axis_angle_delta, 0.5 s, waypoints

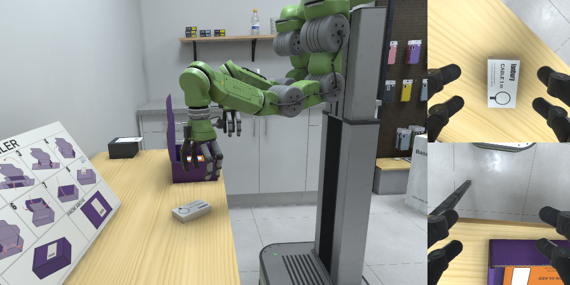R 367 -38 123, -1 7 -100, -14 99 7, 79, tips 18 -47 147, 18 48 147, -18 48 147, -18 -48 146. L 491 403 116, 0 0 -100, -63 77 0, 74, tips 18 45 147, 18 -45 146, -18 -45 146, -18 45 147. Base. Camera 467 1173 404, -2 -97 -26, -100 3 -4

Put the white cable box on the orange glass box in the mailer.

right position: 0.0 0.0 0.0; gripper: 8.0; thumb: 0.0 0.0 0.0; index: 0.0 0.0 0.0; middle: 0.0 0.0 0.0; ring: 0.0 0.0 0.0
left position: 3.5 3.6 -7.1; rotation: -0.04 0.09 -0.99 0.5; gripper: 7.4; thumb: 0.0 0.0 0.0; index: 0.0 0.0 0.0; middle: 0.0 0.0 0.0; ring: 0.0 0.0 0.0
